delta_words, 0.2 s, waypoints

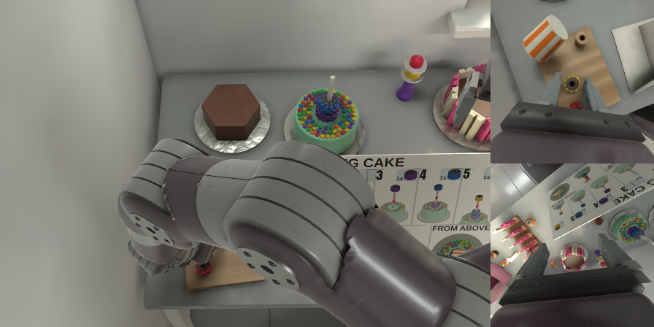R 341 697 444, 0 100 0, -95 0 32, 94. L -103 950 385, 23 86 45, 89 1 -46, 43. Base. Camera 1004, -3 87 48, 100 3 0

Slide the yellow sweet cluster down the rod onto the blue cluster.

R right 0 L down 13 near 1 tipaway 0 B500500500
